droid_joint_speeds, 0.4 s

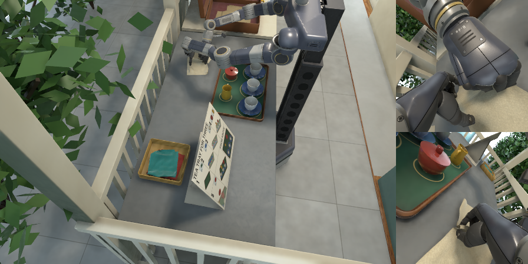R joints 39 57 -84 73 89 -64 -70, 509 -90 14, 10 1 -99, -4 100 1, 0, tips 16 39 123, 16 55 124, 7 45 63, -10 43 56, -22 42 51. L joints -7 72 -88 25 115 -54 -71, 607 -93 22, 6 1 -100, -6 100 0, 55, tips 15 1 124, 15 -95 126, 6 -43 74, -10 -40 66, -22 -39 60. Torso joints 579. Base. Camera 288 1349 1270, 11 -56 -82, -98 -19 0

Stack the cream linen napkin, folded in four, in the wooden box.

[0.00, 0.00, 0.00, 0.00, 0.00, 0.00, 0.00, 1.00, 0.000, 0.000, 0.000, 0.000, 0.000, 0.000, 0.000, 0.000, 0.000, 0.000, 0.000, 0.000, 0.000, 0.000, 0.000, -0.01, -0.01, 0.01, -0.03, 0.00, 0.00, -0.02, 0.43, 0.000, 0.000, 0.000, 0.000, 0.000, 0.000, 0.000, 0.000, 0.000, 0.000, 0.000, 0.000, 0.000, 0.000, 0.000, 0.000, 0.000, 0.000, 0.000]
